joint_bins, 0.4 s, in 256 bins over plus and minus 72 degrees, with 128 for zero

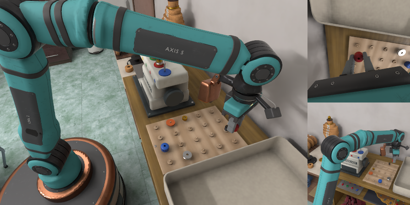R joints 34 15 91 0 73 -133, 673 -420 71, 0 0 -100, -99 -16 0, 25. Camera 300 -634 530, 32 67 -67, 87 -49 -8

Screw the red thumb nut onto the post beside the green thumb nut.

121 118 129 128 137 107 1
